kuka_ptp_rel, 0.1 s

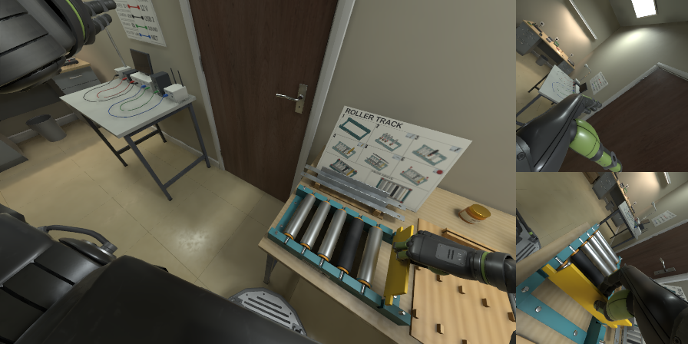R joints 79 92 -100 125 101 -37 -61, 353 -299 130, 27 -6 -96, 23 97 1, 1, tips 15 39 124, 24 55 125, 6 55 125, -10 42 56, -22 42 51. L joints -7 104 59 143 47 -97 165, 381 341 622, 99 -15 3, -15 -99 -2, 96, tips 15 12 123, 21 -106 124, 4 -106 125, -13 -107 122, -28 -104 102. Torso joints 459. Base. Head 20 48. Camera 94 26 625, 62 23 -75, 34 -94 0

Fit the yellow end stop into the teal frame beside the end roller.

R: PTP_REL {A1 -0.52, A2 -0.33, A3 -0.38, A4 -0.30, A5 -0.28, A6 0.78, A7 -0.22}
R: GRIP(0.0)
